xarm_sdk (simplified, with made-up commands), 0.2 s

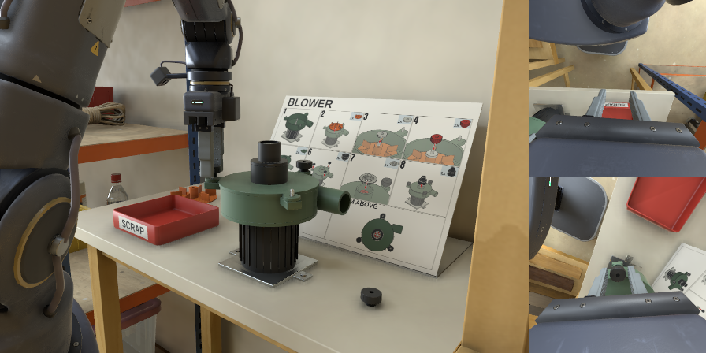R 420 -33 163, 0 0 -100, 85 52 0, 36. L 255 163 180, 0 0 -100, 0 100 0, 42. Base. Camera -8 -564 304, 70 68 -23, 69 -72 0
right.set_servo_cartesian([420.4, -32.7, 163.2, -179.8, -0.1, 121.5])
right.set_gripper_position(277)
left.set_servo_cartesian([254.9, 162.8, 180.2, 179.9, 0.2, -180.0])
left.set_gripper_position(326)
base.move(0.0, 0.0, 0.0)

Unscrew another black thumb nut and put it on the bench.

right.set_servo_cartesian([420.3, -32.8, 163.3, -180.0, -0.1, 110.7])
right.set_gripper_position(0)
left.set_servo_cartesian([254.8, 162.7, 180.2, 179.9, 0.2, -180.0])
